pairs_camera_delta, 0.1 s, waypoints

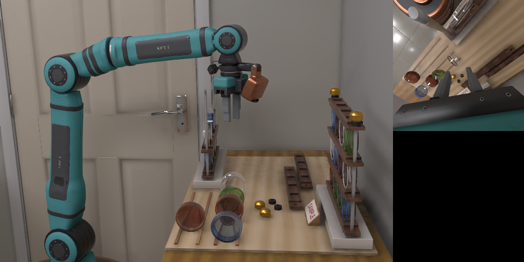R 104 -43 1516, 3 97 24, 62 -20 75, 36. Camera 560, -3 -97 -23

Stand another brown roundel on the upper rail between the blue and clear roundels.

position x=+2 y=+59 z=-69 rotation rx=-0.7 ry=-12.1 rz=-3.2
